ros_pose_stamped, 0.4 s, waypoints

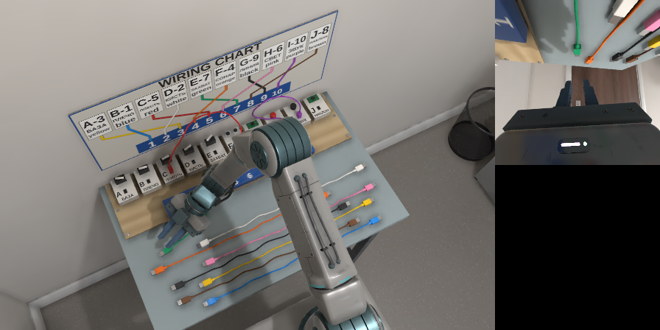R 480 249 87, -19 79 -58, -95 -29 -8, 22. Base. Camera 41 237 1358, 39 -20 -90, -44 -90 1
pose: {position: {x: 0.4799, y: 0.2491, z: 0.0873}, orientation: {x: -0.725, y: 0.517, z: 0.344, w: 0.299}}
gripper: {position: 0.0217}
base: {forward: 0.0000, left: 0.0000, turn_left: 0.000}

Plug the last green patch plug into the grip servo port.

pose: {position: {x: 0.4805, y: 0.2509, z: 0.0173}, orientation: {x: -0.689, y: 0.560, z: 0.358, w: 0.287}}
